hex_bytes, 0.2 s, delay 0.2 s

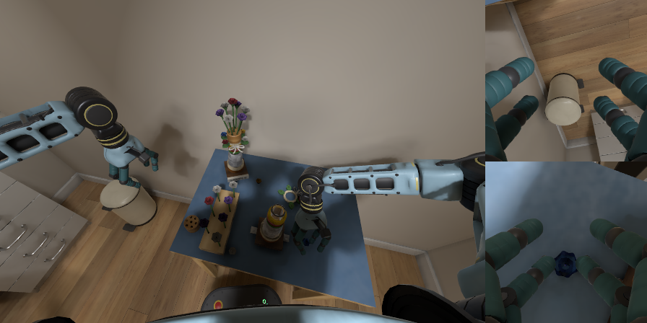R 208 596 148, 8 85 -52, -99 0 -14, 36, tips 19 -26 131, 19 27 131, -19 16 133, -19 -18 133. L -296 428 303, 0 100 0, -48 0 -88, 50, tips 19 33 130, 19 -33 131, -19 -33 131, -19 33 131. Base. Camera 649, 0 78 63, 100 0 0

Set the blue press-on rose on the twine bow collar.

6AB7FB6F770880797FAE38008008008008008008008008008008008008047FE7FE8008008008D8800800800800800800800800800800800800800800800
